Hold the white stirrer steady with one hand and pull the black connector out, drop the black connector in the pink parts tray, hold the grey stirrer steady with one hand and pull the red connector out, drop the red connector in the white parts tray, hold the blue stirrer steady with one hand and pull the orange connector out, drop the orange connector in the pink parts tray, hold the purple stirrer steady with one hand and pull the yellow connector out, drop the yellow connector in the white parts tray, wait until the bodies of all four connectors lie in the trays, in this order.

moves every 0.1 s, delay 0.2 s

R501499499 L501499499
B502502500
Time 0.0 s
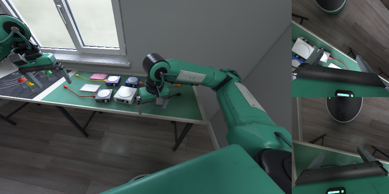C544 R508589323499600500404499472110e593565345 L395568343500600499404499472110e353548268

B507506498
B514512496
B521518495
B527523494
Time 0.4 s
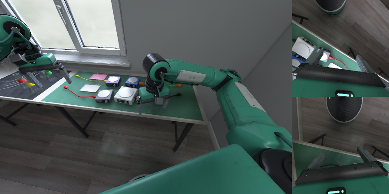C543 R507589324499600500404499472110e592565346 L395568344499600499404499472110e352548269

B533528492
B538533490
B543537489
B547540489
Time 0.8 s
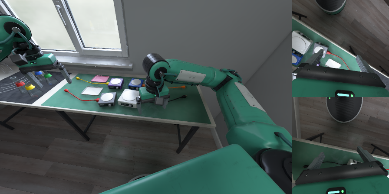C544 R507589323499600500404499472110e593565345 L395568344499600499404499472110e353548268

B550543488
B552544487
B553545487
B553545487
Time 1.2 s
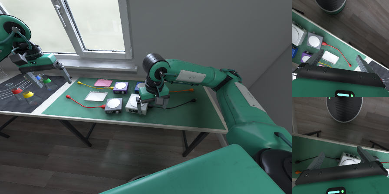C544 R508589323499600500404499472110e593565345 L395569344500600499404499472110e353548268

B552544487
B550543488
B548541488
B544538489
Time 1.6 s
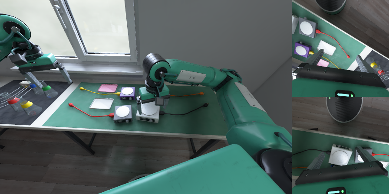C544 R508589323499600500404500472110e593565345 L396569343500600499404499472110e353548268

B540534490
B534529492
B528524493
B522520494
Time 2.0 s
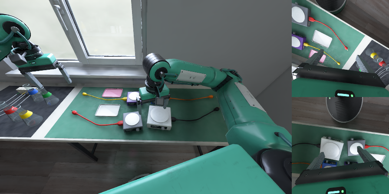C544 R508589323500600500404500472110e594564345 L396569343500600499404500472110e354548267

B516514496
B509507498
hold
hold
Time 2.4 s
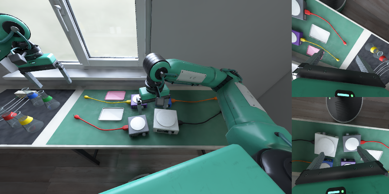C544 R508589323500600500404500472110e594564344 L396569343500600499404500472110e354548267

hold
hold
hold
R503501500499503501460e506498498 L507502499499498499460e501496503
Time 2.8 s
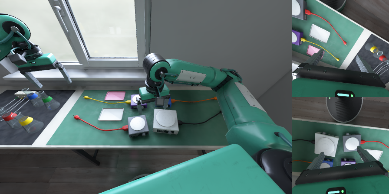C544 R508589323499600500404499472110e593565345 L395568343500600499404499472110e353548268

R507503499498507502460e514497495 L517504498499496498460e502489502
R513507500497512503460e523502490 L533509497498493497460e505484504
R518511501495517504466 L545515496496490496460e509482510
R521513502494521505500 L554520497495487494478e513491518
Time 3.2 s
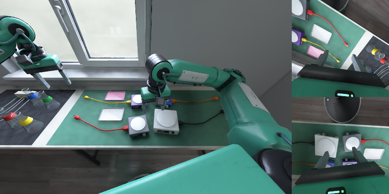C544 R510591323497600498402496482059e599564343 L403571343502600497406501467059e354544269

R523515503493524506500 L559522497495486493500e514504522
R523515503493525506500 L561523497495486493500e516510525
R522514503493525506500 L561522496495485493500
R522514502493525506500 L561522496495485493500
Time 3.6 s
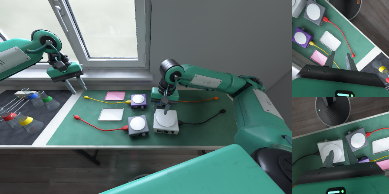C544 R519597325486599490402488517044e617569332 L427581342512599491415506448037e360543277

R522515503493524506500 L561522496495485493500
R522515504493524506500 L560523497495485493500
R522514504493525506500 L560523497495485493500
R521514503493525506500 L560522497495485492500
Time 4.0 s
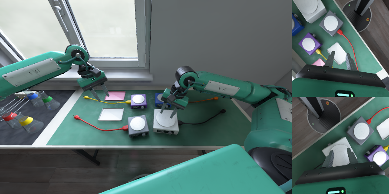C544 R529604327473595487417484553044e633570317 L453591340523596487429508430037e368549288

R521514503493525506500 L560522497495485492500
R521514504493524505500 L559522497495486493500
R522514505494524505500 L559522497495486493500
R522514505494525506500 L559522498495485493500
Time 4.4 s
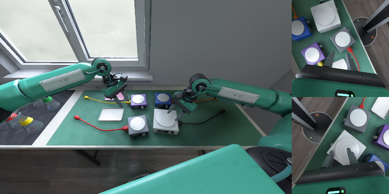C544 R538611329460591489444485581044e646566299 L479601339536592486447508415037e380557298

R522514504493525506500 L560522498495485493500
R522513505493525506500 L560521499495485492500
R521513506493524506500 L558522499495485492500
R520513505494523505500 L554521499496486493500
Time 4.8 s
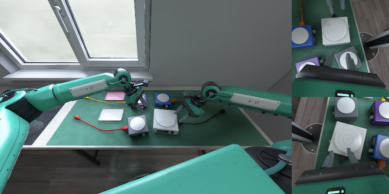C544 R548617332449586497479491597044e653557283 L505611339547587488468504405037e394566306

R517511504495520504500 L547517499497488495500
R512507502496514503500 L534511499498491496500
R508504501498509502500 L521507499499494497500
L508503500
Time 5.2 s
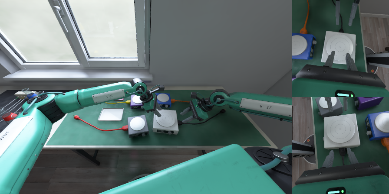C544 R555623334444582505508499600044e655551275 L525619338555583492485500401037e406573311

R500500499500501500500 L501500499500499499500
R499499499
hold
hold
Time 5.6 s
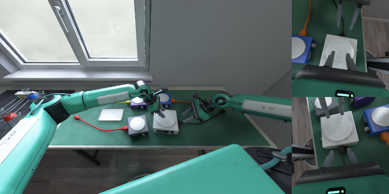C544 R556623335443582507512500599044e656550273 L528620338557582493488500401037e408574311

hold
R499498498
R498498498 L499498498
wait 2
L499499499
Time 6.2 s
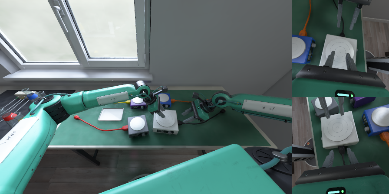C544 R556623335443582507512500599044e656550273 L527619338557582493488500401037e408574311

hold
R498501499 L500501499
R496506499 L502505498
R494514500 L504511498
R491523501 L505516498
R492526501 L504517498
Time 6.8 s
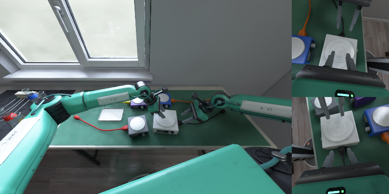C544 R555626335443582507512500599044e655552276 L529622338557582493488500401037e409575311

R494523500 L502513498
R497516498 L500509498
R499509498 L499506498
R499505499 L499505498
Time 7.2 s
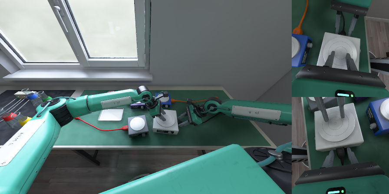C544 R552636335443582507512500599044e654556281 L530628337557582493488500401037e410579310

R499503500
hold
R500500499
hold
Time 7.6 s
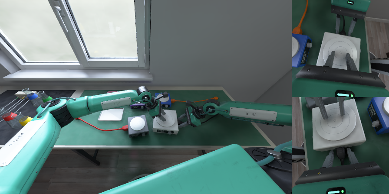C544 R552638336443582507512500599044e654557282 L530628338558581493488500401037e410579311

hold
hold
R499498499500499500460 L499508498
R499498499500499500460 L499510498
R499499500500500500462 L499514499
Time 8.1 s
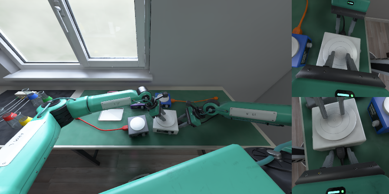C543 R552638336443582507512500599038e654557282 L530628338558581493488500401037e410579311

R499500498 L499517499
R500500498 L499518499
R502500498 L498519499
R506500498 L497519499
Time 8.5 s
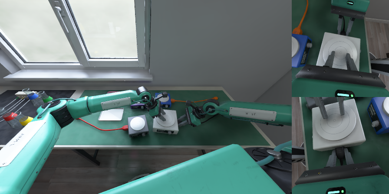C543 R553638336443582507512500599027e654558283 L530628338559581493488500401037e410580311

R511499497 L496519499
R516499497
R520499496 L495519499
R522499496
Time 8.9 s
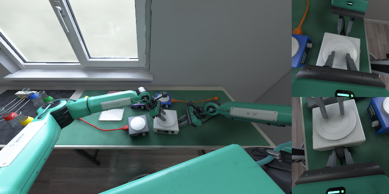C543 R554638336442581507512500599027e655556281 L531628338560579493488500401037e410581310

R518499497
R508499499
R503500500
hold
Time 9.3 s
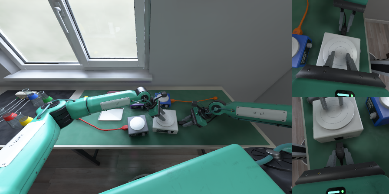C543 R560638335443582507512500599027e655552277 L529628339560580493488500401037e409581311

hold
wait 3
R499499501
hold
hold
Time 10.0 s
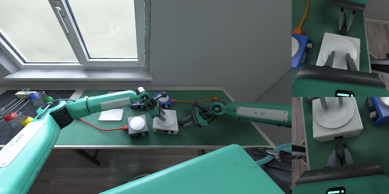C543 R561638335443582507512500599027e655552277 L530628339560580493488500401037e409581311

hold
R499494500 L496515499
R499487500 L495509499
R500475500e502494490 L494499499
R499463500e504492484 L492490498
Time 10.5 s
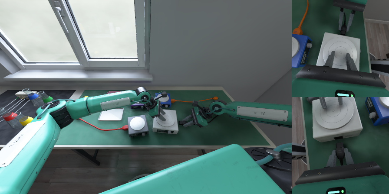C543 R561637335443582507512500599027e655551276 L530628338559580493488500401037e409580311

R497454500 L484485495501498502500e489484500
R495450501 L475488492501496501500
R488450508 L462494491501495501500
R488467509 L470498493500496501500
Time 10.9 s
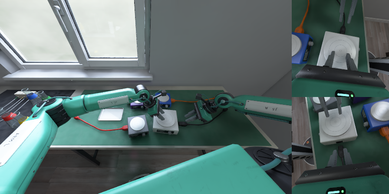C544 R561620335443582507512500599000e656547269 L525624337557582494490500401037e403575309

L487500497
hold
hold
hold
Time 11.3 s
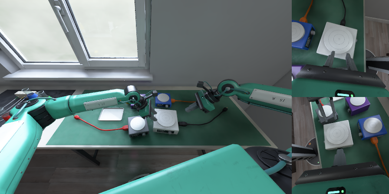C544 R558609338443582506512500599000e657549271 L516623335557582497494500400037e396574306

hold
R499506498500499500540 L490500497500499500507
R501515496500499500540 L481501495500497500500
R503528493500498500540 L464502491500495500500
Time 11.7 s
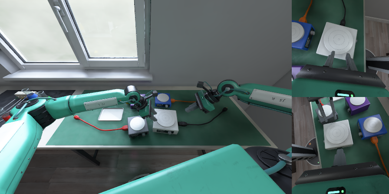C544 R558609338443582506511500599000e656549271 L515623335557582497494500400037e394574305

R504538491501497500523 L449503488500493500500
R503539491500497500500 L438504486500491499500
R502532493500497499500 L435505485500490499500e446499455
R502520495 L437505485500491500500e451497453
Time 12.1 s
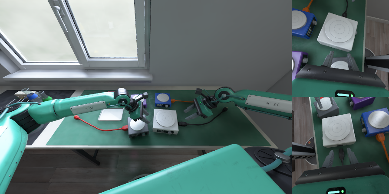C544 R559623335443582505508500600044e656549273 L498625331557582502503500400044e376574293

R502508497 L444504487500492500500e459495455
R501502498 L459503490500495500500e472496466
L474501493500497500500e484498478
L488501497e494502490
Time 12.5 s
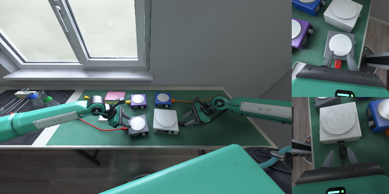C544 R560630334443582503506500600044e656550274 L472627326557582510517500401044e358573275

Le499501498
hold
hold
hold
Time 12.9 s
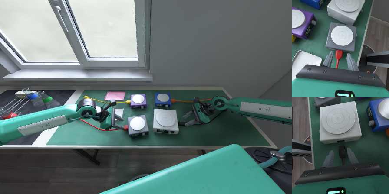C544 R560631334443582503506500600044e656550274 L468627325557582511518500402044e356573272

R499499499
hold
R500499498
hold
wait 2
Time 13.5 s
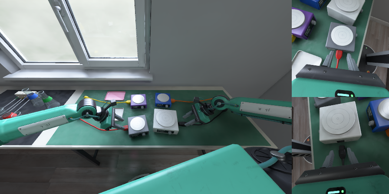C544 R560631334443582503506500600044e656550274 L468627325557582511518500402044e356573272

R499501499500501500500
R499505500500503501500
R499510501500504501500
R500514501501504500500
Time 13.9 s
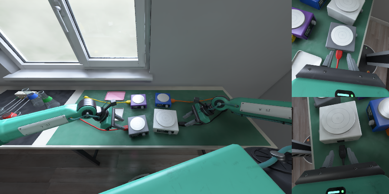C544 R560632334443582504508500600044e656550274 L468627325557582511518500402044e356573272

R500516500501503500500
R500515499500502500500
R500511499
R500507499
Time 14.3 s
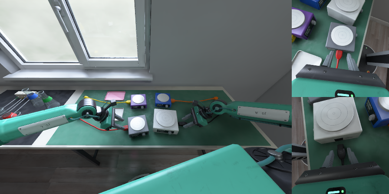C544 R560638335443582507512500599044e655552276 L468627325557582511518500402044e356573272

hold
hold
hold
R499499499500500500460
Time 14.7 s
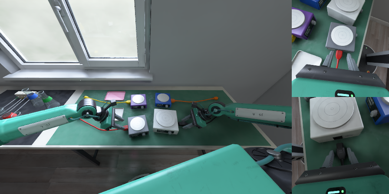C544 R560641335443582507513500599044e655553277 L468627325557582511518500402044e356573272

R499499499500500500460
R499499499500500500466
hold
hold
